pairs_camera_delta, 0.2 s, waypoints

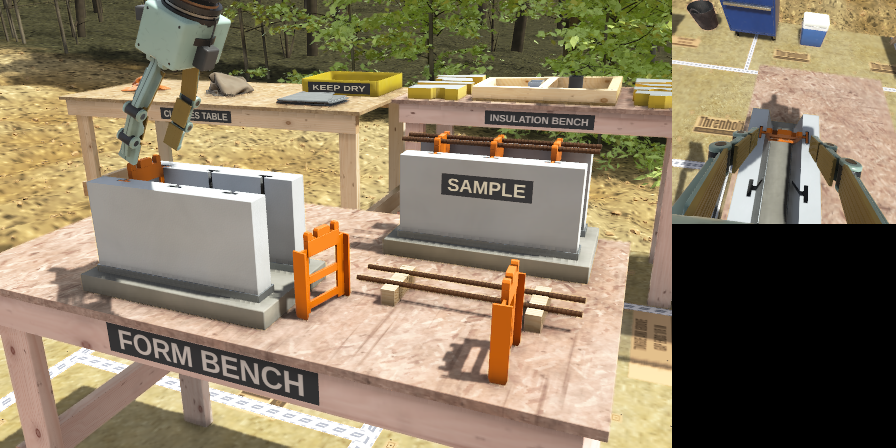R -315 -140 1101, -38 78 49, 44 -31 84, 99. Base. Camera 1185, -3 -94 -33

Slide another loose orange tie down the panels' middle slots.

position x=+46 y=-1 z=-23 rotation rx=-0.2 ry=+2.0 rz=+0.5 grip=-1 | base forward=+0 left=+0 turn_left=+0.0
